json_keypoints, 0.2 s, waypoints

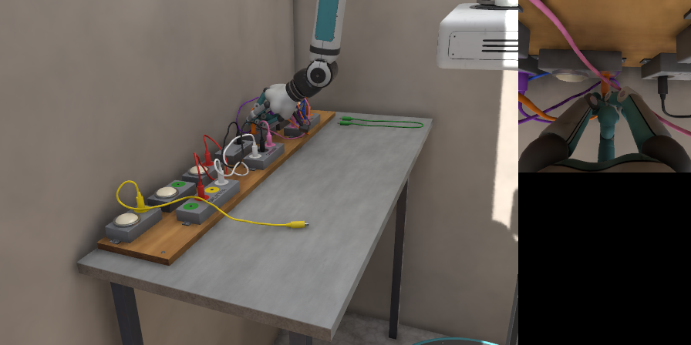R 679 -132 76, 81 0 -58, 46 61 64, 23, tips 0 21 116, -5 4 131, 8 11 147, 15 -17 87, -13 -5 147. Base. Camera 78 1074 473, 41 -83 -38, -91 -42 -5
{"arm": {"points": [581.3, -131.4, 146.3, 668.8, -144.6, 62.5, 688.5, -118.7, 89.8], "thumb": [0.0, 21.0, 116.3], "index": [-4.8, 3.6, 131.2], "middle": [8.3, 11.4, 147.0], "ring": [15.3, -16.8, 86.6], "little": [-13.4, -4.9, 146.6]}, "base": [0.0, 0.0, 0.000]}

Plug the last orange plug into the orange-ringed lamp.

{"arm": {"points": [584.0, -131.6, 147.8, 671.7, -144.7, 64.2, 691.1, -119.1, 91.1], "thumb": [0.0, 20.7, 117.8], "index": [-14.4, 4.3, 120.1], "middle": [8.1, 11.3, 147.0], "ring": [12.3, -16.6, 93.0], "little": [-13.4, -4.7, 146.6]}}
